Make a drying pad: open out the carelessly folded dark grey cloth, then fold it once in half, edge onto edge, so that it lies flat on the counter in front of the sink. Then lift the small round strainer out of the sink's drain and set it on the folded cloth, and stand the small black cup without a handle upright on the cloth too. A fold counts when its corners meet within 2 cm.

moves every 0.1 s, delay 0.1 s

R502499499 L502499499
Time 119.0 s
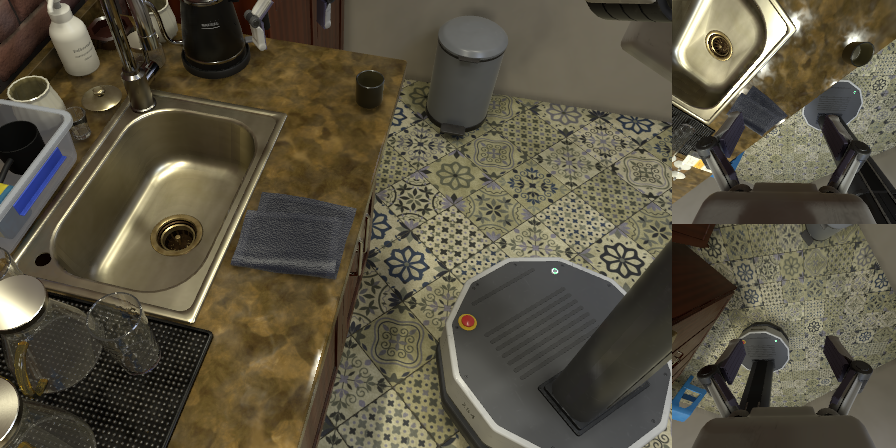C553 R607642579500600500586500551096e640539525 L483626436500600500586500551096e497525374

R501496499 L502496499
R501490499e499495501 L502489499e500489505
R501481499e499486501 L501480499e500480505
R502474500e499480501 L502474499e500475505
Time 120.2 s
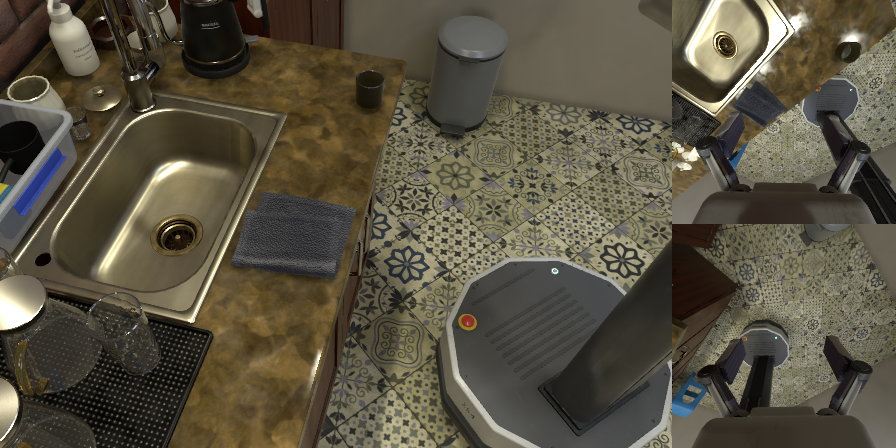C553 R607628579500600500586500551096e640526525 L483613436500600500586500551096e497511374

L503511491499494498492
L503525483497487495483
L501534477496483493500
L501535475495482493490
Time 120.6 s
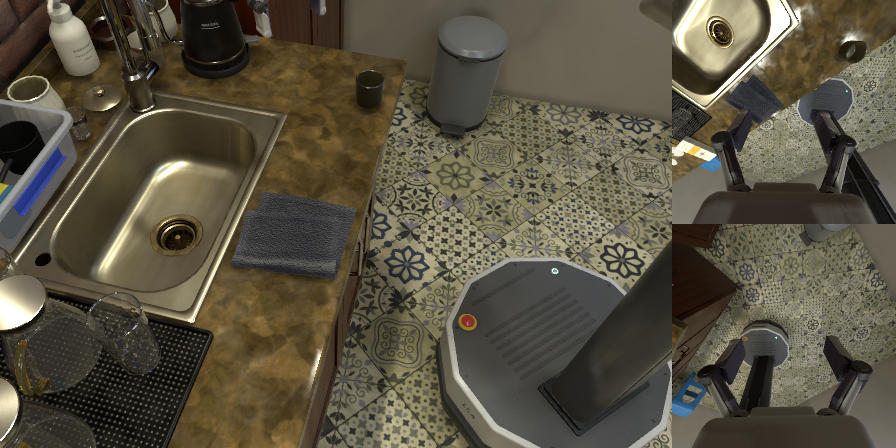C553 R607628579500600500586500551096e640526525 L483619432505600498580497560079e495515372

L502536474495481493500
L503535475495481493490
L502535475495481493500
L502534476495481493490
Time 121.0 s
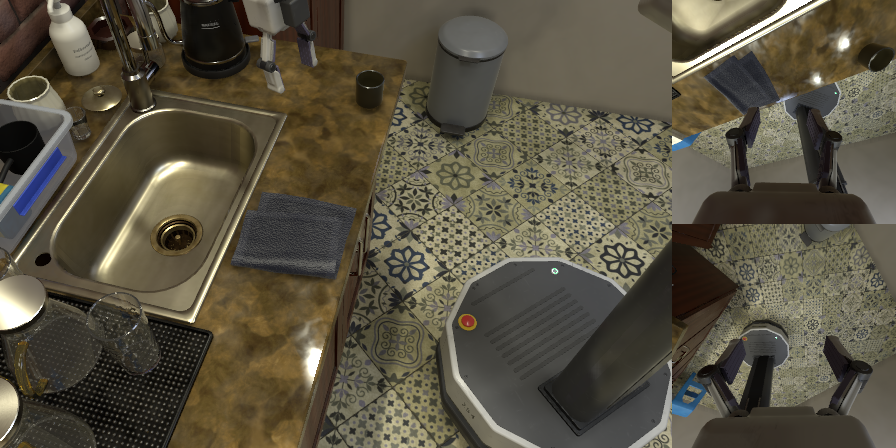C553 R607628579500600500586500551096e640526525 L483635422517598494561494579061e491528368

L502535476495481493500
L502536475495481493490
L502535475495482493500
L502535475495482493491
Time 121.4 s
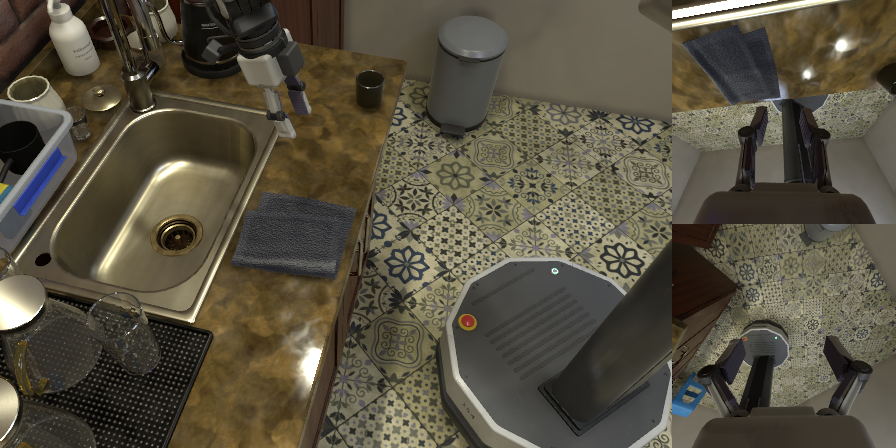C553 R607628579500600500586500551096e640526525 L483650413529596494537495593042e488537368

L502534477496481493500
L502534478496482493496
L501536479497486495500
L501537481497491497500
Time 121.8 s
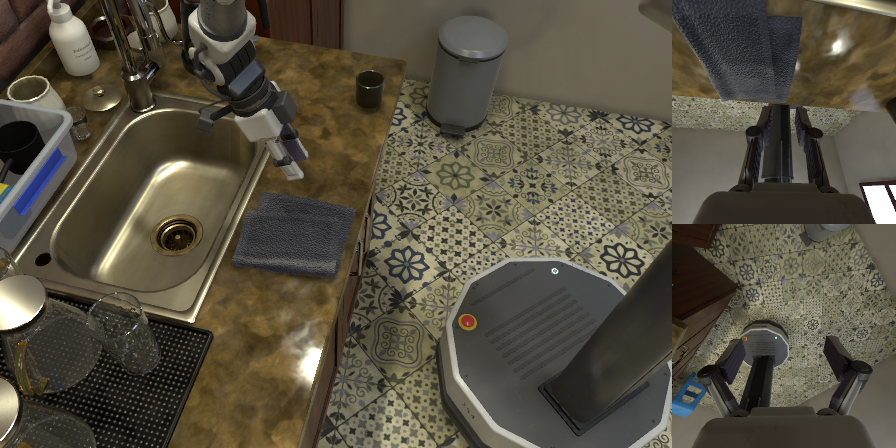C553 R607628579500600500586500551096e640526525 L483664404540591497512498599030e486545373

L501535485
L501530489
L501518493
hold
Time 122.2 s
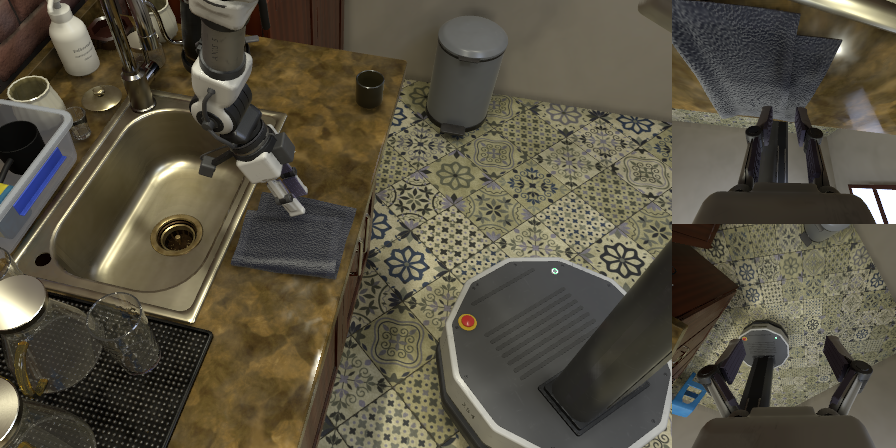C553 R607628579500600500586500551096e640526525 L483679398542590497507500600030e484554385

hold
hold
hold
hold
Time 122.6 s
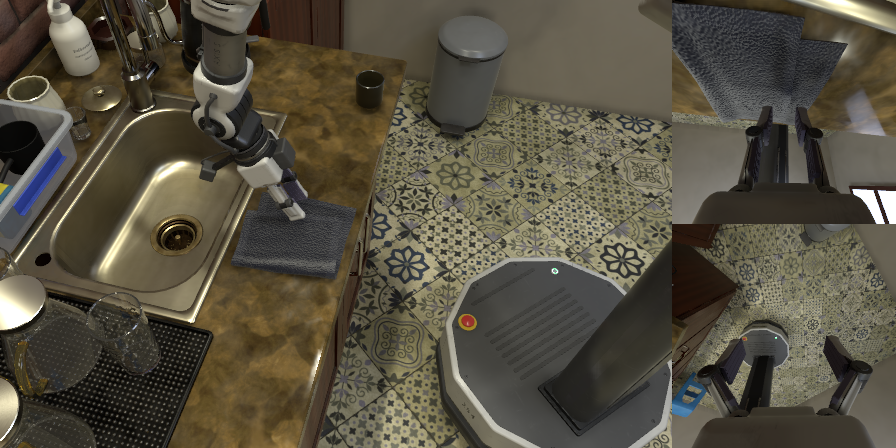C553 R607628579500600500586500551096e640526525 L483679398542591497507500600030e484556386

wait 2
L502498499
L503497499
L503496499
L503497499
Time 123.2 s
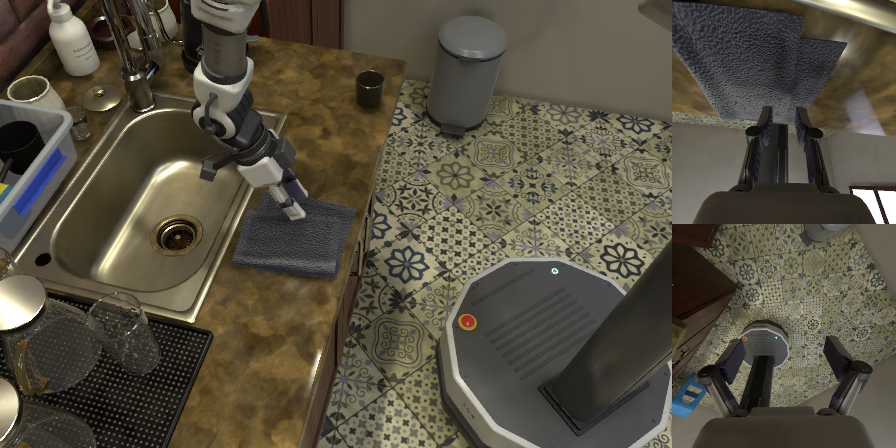C553 R607628579500600500586500551096e640526525 L483679398542591497507500600030e484555386

hold
hold
L503506502500501500500
L504514503500503500500
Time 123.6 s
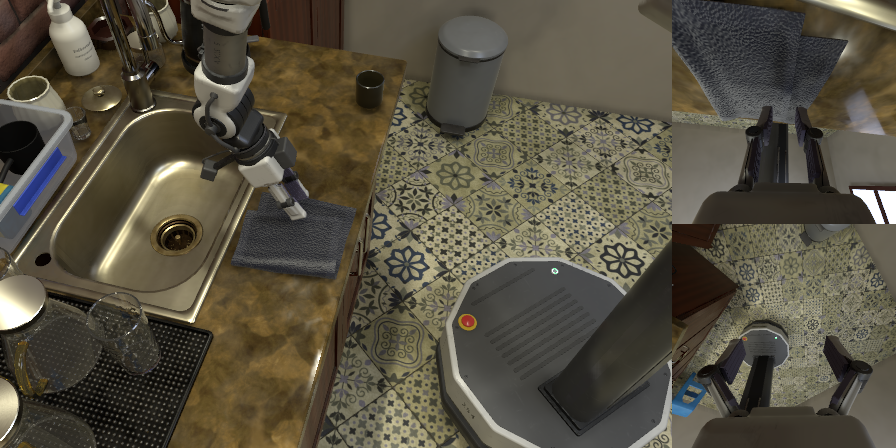C553 R607628579500600500586500551096e640526525 L484679398542591497507500600030e484555385

L503517502
L502515503
L504508513
L508502525
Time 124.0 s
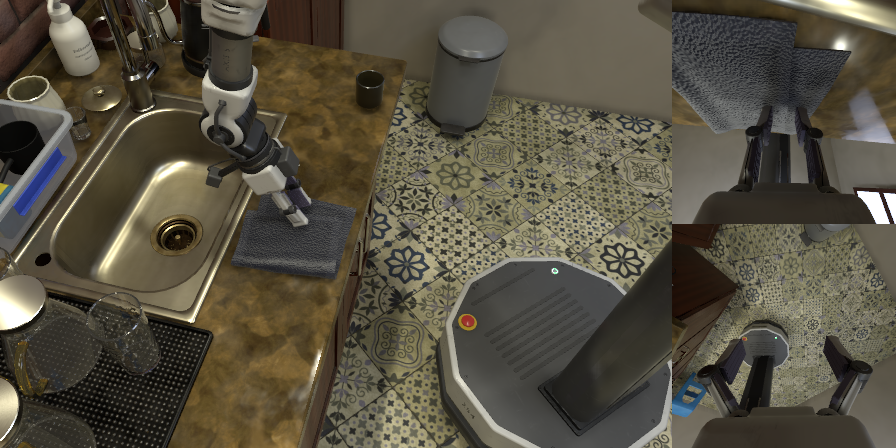C553 R607628579500600500586500551096e640526525 L485686399542591496509500600030e485561393

L511499536
L512500541
L512500543
L512499543501500500500
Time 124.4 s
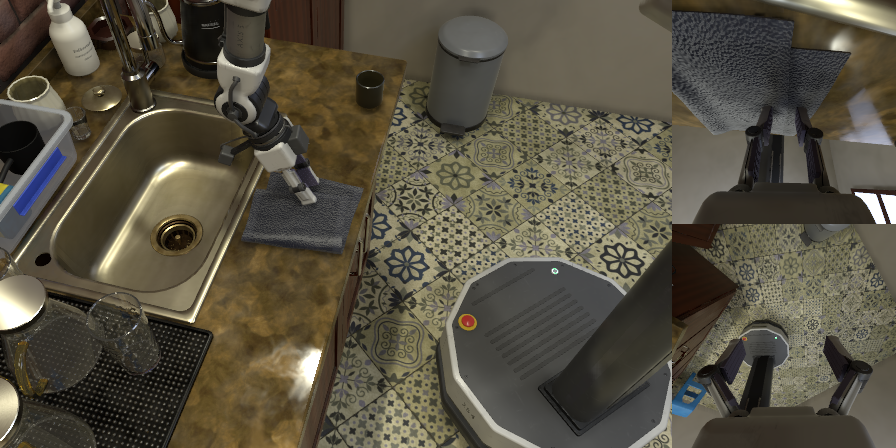C553 R607628579500600500586500551096e640526525 L488686414542591495510501600030e487561405

L511499539
L510499532
L507499519
hold
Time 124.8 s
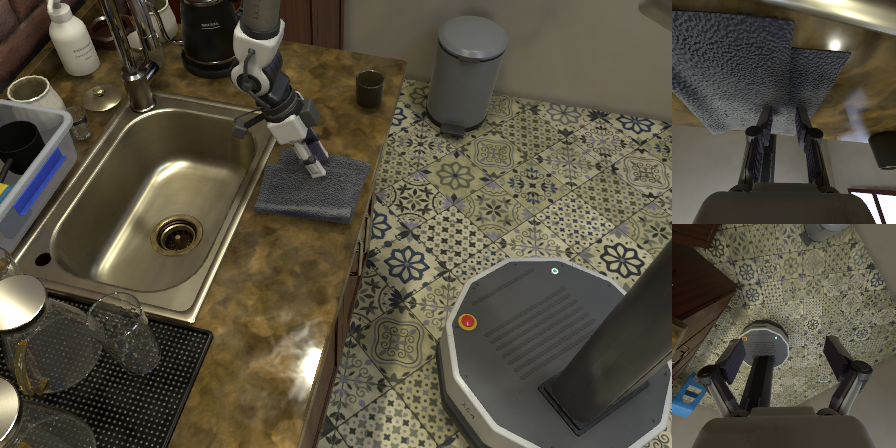C553 R607628579500600500586500551096e640526524 L492686428542591495510501599030e491561418

hold
hold
hold
L500499498
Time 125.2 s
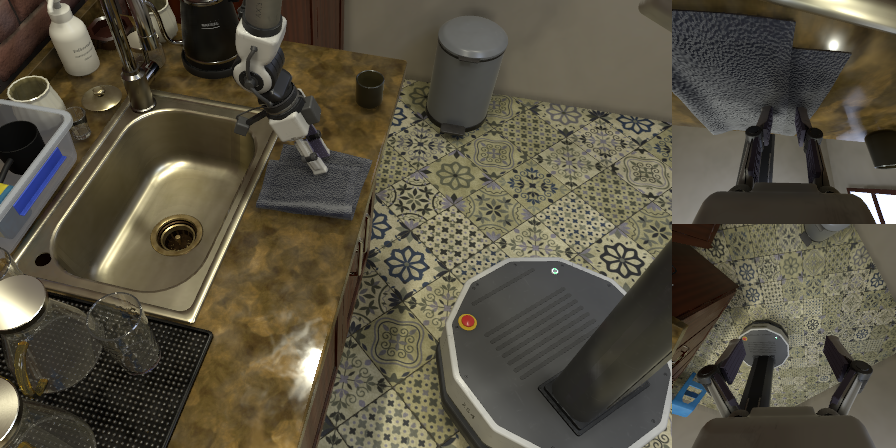C553 R607628579500600500586500551096e640525524 L492686429542591496510500600030e491561420

L500499497500500500490
L500499495
L500499493500500500471
L500499492
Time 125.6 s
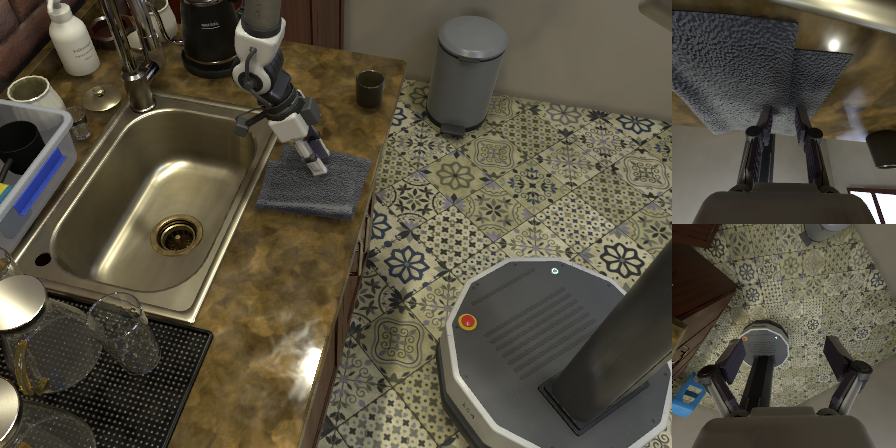C553 R607628579500600500586500551096e640526524 L492686428542591496510500600030e491561419

L500498492
hold
hold
hold
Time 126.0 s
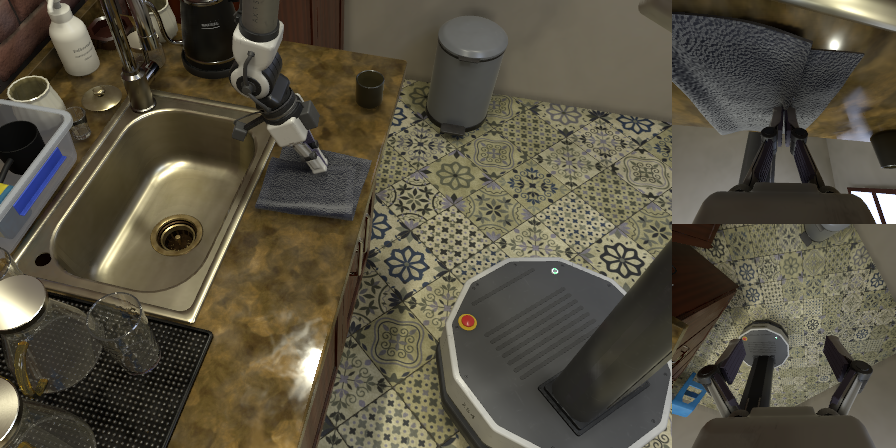C553 R607628579500600500586500551096e640525524 L492686426542591496510500600002e490561417

hold
hold
L501499499
hold
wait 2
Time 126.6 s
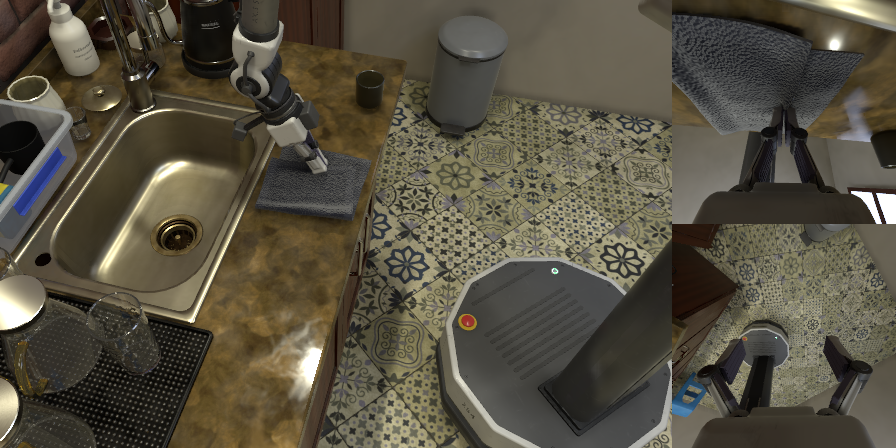C553 R607628579500600500586500551096e640525524 L492686426542591496510500600002e490561417

hold
hold
hold
L501500499
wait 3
L499489489500501500500
L496478478500502499500
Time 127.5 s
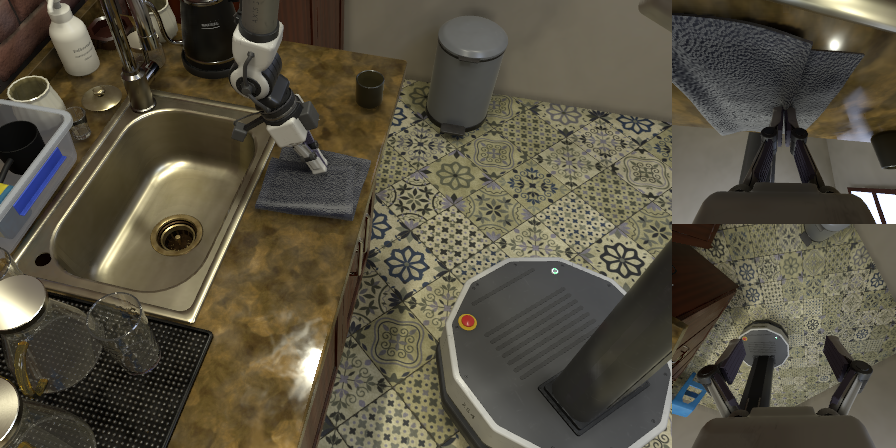C553 R607628579500600500586500551096e640525524 L492686426542591496510500600002e490561417

L494468466500502498500
L493464459499503497500
L491468452499504496500
L490477448499505496500
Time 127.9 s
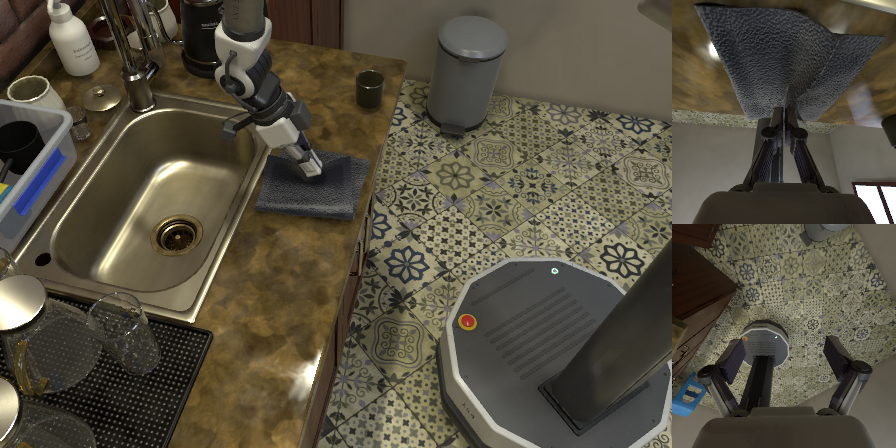C553 R607628579500600500586500551096e640525524 L489675414544590495512499599002e486552400

L490492446498505497500
L490504448498505498500
L491514451498505499500
L492519455499504500500
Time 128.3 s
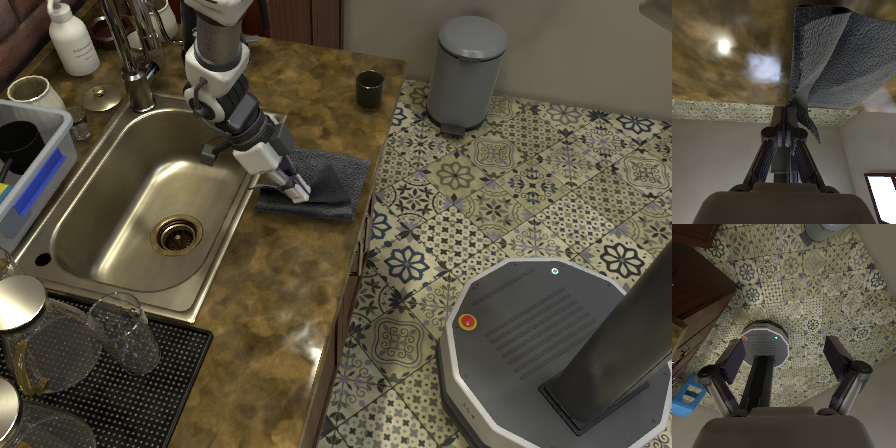C553 R607628579500600500586500551096e640526525 L484671394547588492518499598002e485552378

L492522457499504500500
L492522459499504501500
L493520464499503501500
L494516470500503501500
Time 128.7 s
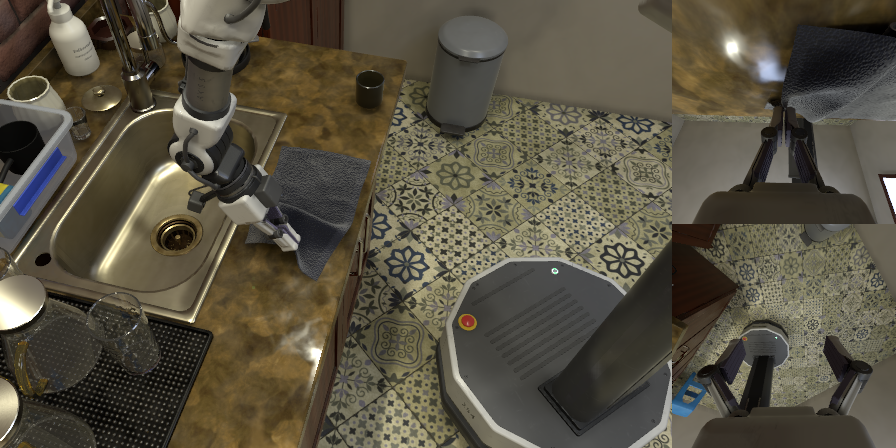C553 R607628579500600500586500551096e640526525 L481680376548587489524499597002e485560376

L497510481
L500503492500501501528
L502498499
L502494500
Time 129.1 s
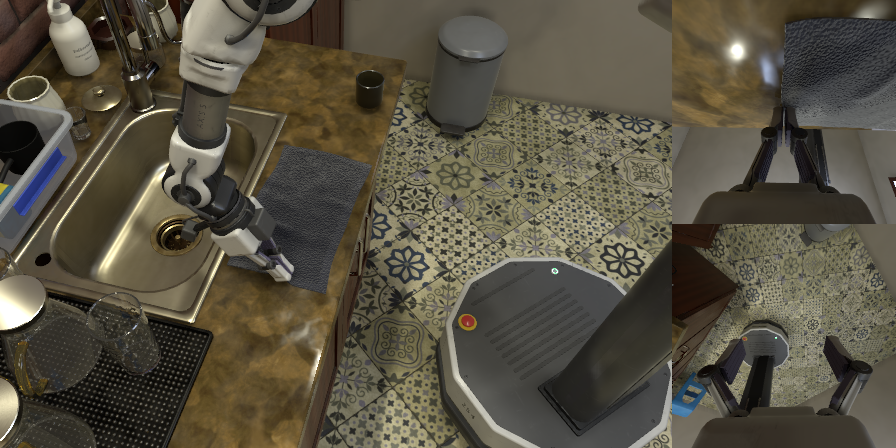C553 R607628579500600500586500551096e640526525 L479685368547588488526499597002e485565377

L501489498
L500484497
L501482496
L502483497
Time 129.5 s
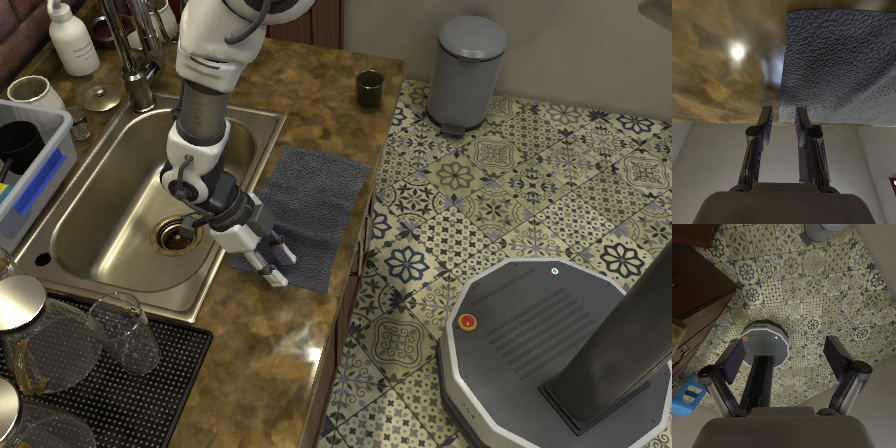C553 R607628579500600500586500551096e640526525 L478682368546588488526499597030e485562372

L502489498
hold
hold
L501498500
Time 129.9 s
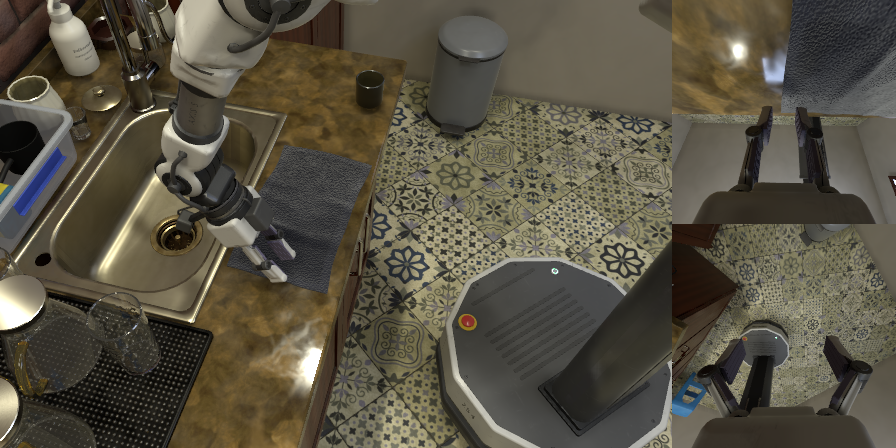C553 R607628579500600500586500551096e640526525 L478678367547588488526499597030e486559365

hold
hold
hold
L502496499
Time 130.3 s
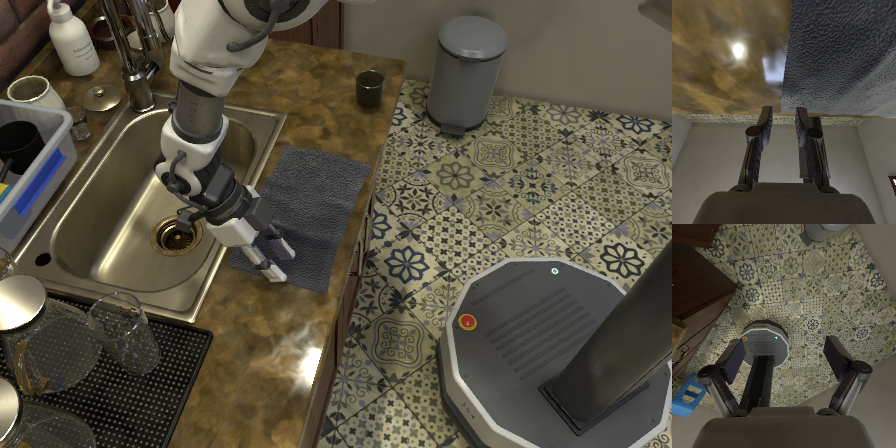C553 R607628579500600500586500551096e640526525 L478678367547588488526500597030e486559365

hold
hold
hold
L499508502500502503500
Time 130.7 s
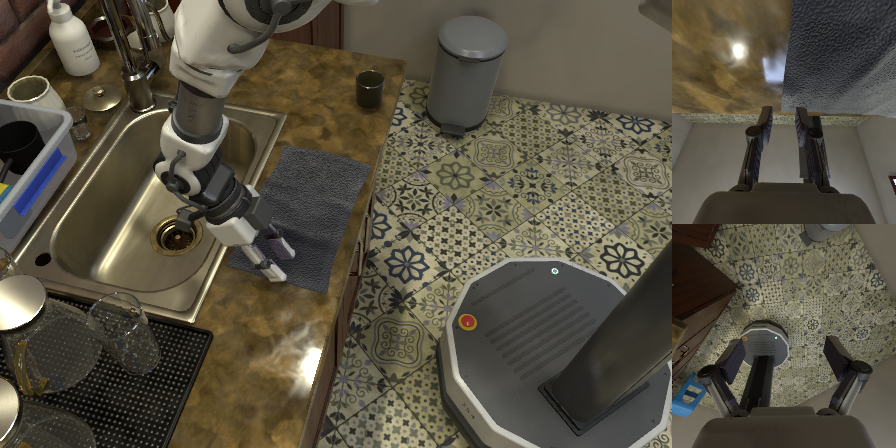C553 R607628579500600500586500551096e640526525 L478677367547588488526499597030e487558364

L495518504501505506500
L495522504501504506500
L498519502501502504489
L501511502
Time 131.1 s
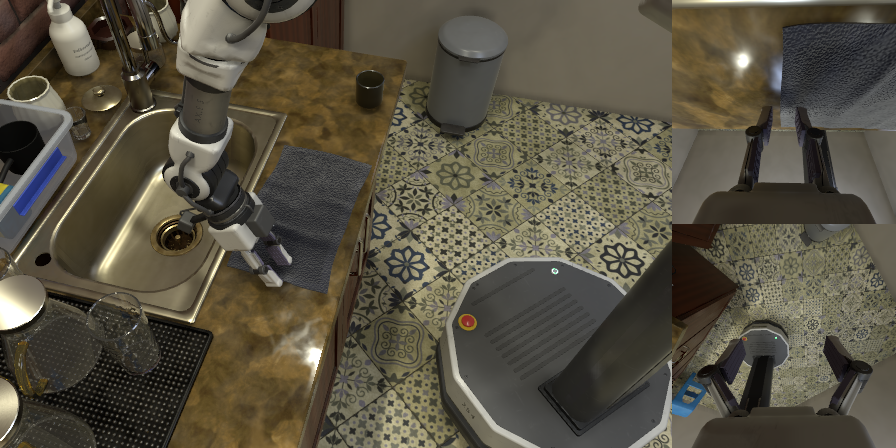C553 R607628579500600500586500551096e640526525 L476684368541590487530500595029e485562373

L503503504501500501476
L504499507
L504499508500500500500
hold
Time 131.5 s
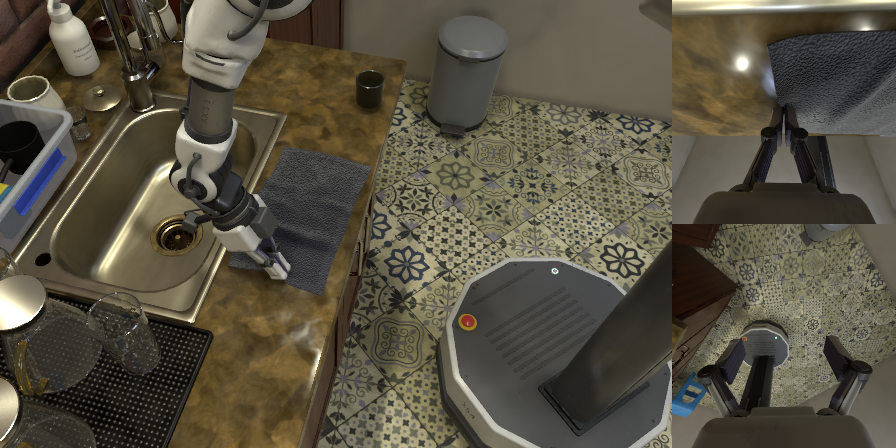C553 R607628579500600500586500551096e640526525 L477686371540591487531500595002e485564377

L503497504
L504488508500500499500
L506477516499500497500
L509465524498500495500
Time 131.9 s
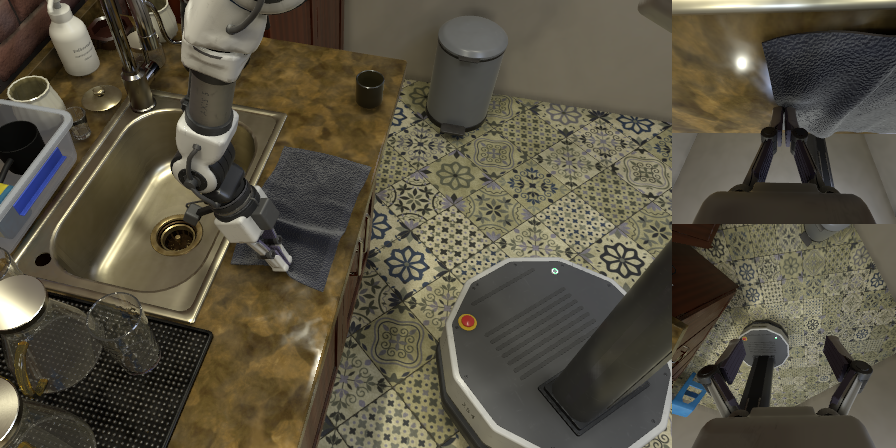C553 R607628579500600500586500551096e640526525 L478684374541590487531500595002e485562377

L511458530498500493500
L512458535498500492500
L513463540497500491500
L515476545497500490500
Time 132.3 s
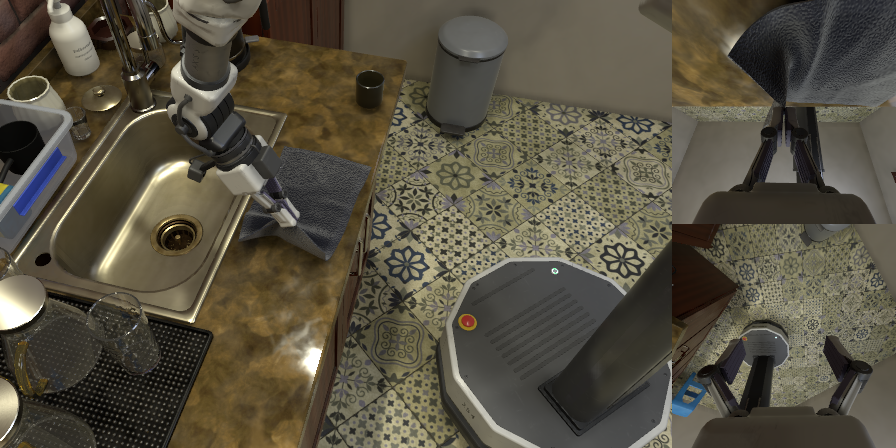C553 R607628579500600500586500551096e640526525 L481669386548586485531500595002e485553374

L516490549497500490500
L516505550498499492500
L516515549
L516522544
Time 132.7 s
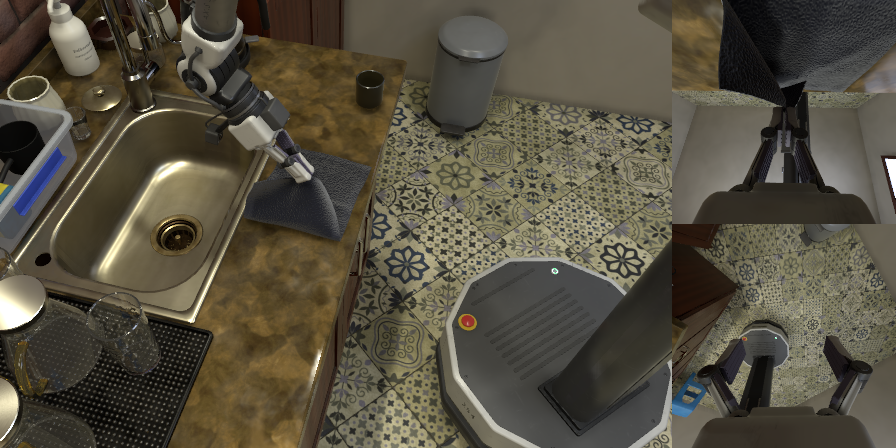C553 R607628579500600500586500551096e640526525 L487667406558579481531501595002e485552396

L515526542
L515527541
L514527540
L513524536
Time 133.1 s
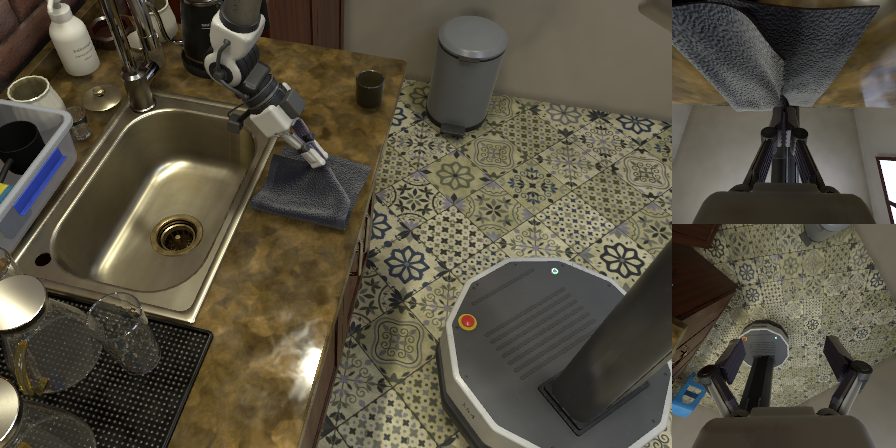C553 R607628579500600500586500551096e640525524 L492677423558579481530501595002e490561417

L510519529
L507511517
hold
hold
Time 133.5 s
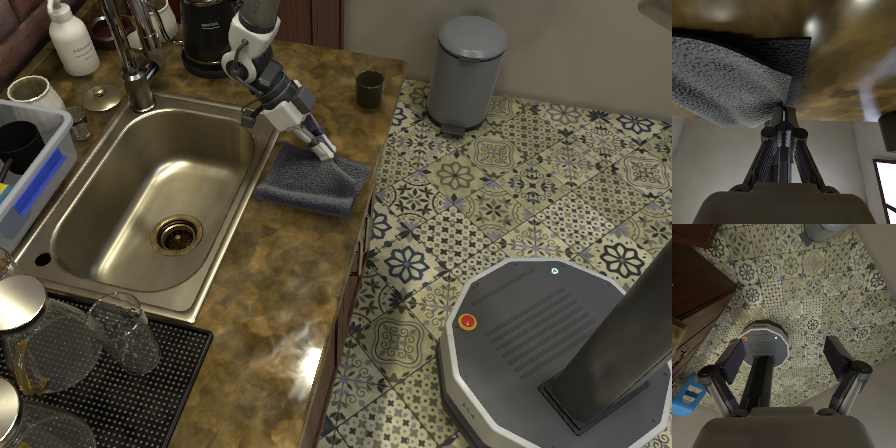C553 R607628579500600500586500551096e640525524 L495684433558579481530500595002e496570428

hold
hold
L501499500
hold
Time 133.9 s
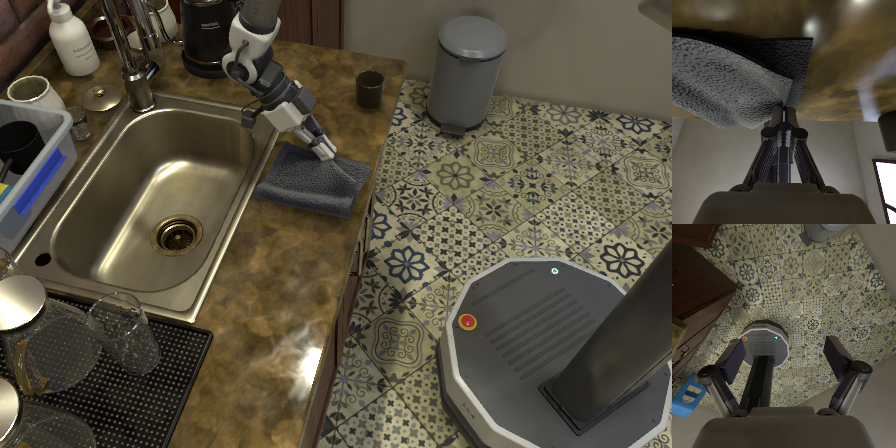C553 R607628579500600500586500551096e640525524 L495684432558579482530500595002e496570428

L500500500
hold
hold
hold
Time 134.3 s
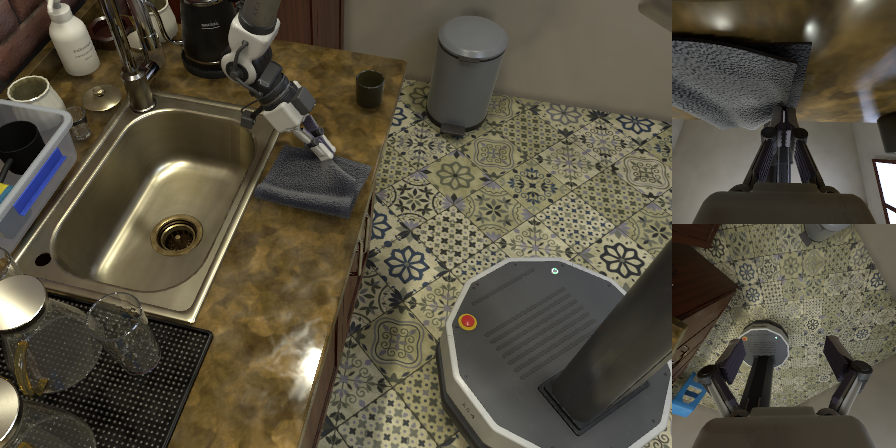C553 R607628579500600500586500551096e640525524 L495685433558579482530500595002e496571428

hold
L498490489501500503500
L495481477502500507500
L492473466503500510500
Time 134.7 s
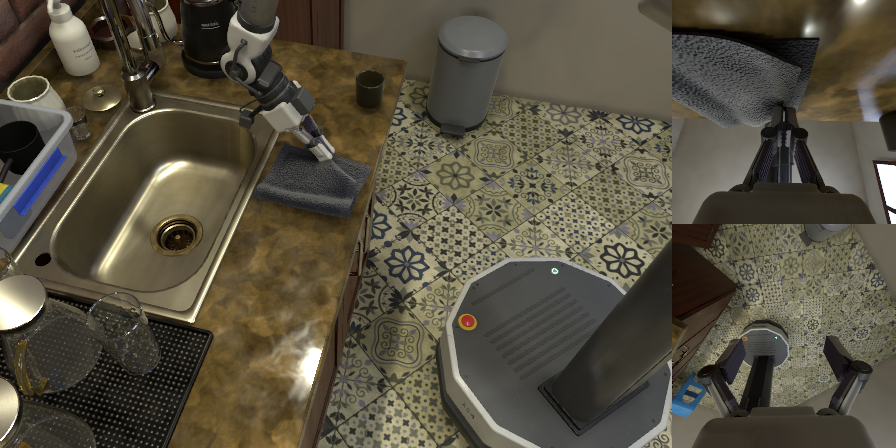C553 R607628579500600500586500551096e640525524 L494683430556581483530500595002e495569427

L491469459503500512500
L489470454503501511500
L488476451502501509500
L486487449501501505500
